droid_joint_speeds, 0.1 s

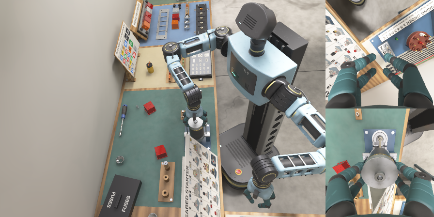R joints 88 19 -90 106 -92 89 115, 388 10 981, 0 2 -100, -88 48 1, 62, tips 19 -39 130, 19 40 131, -19 40 131, -19 -39 131. L joints 126 93 -109 107 -95 107 130, 385 494 1086, 4 14 -99, -47 88 10, 15, tips 19 16 131, 19 -16 131, -19 -15 131, -19 15 131. Torso joints 723. Base. Camera 696 677 2124, -14 -59 -80, -89 42 -16

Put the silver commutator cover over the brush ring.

[0.00, 0.00, 0.00, 0.00, 0.00, 0.00, 0.00, 0.57, 0.001, -0.157, 0.031, -0.025, 0.275, 0.075, -0.025, 0.265, 0.075, -0.025, -0.275, 0.075, 0.00, 0.00, 0.00, 0.00, 0.00, 0.00, 0.00, 0.87, 0.000, 0.000, 0.000, 0.000, 0.000, 0.000, 0.000, 0.000, 0.000, 0.000, 0.000, 0.000, 0.000, 0.000, 0.000, 0.00]
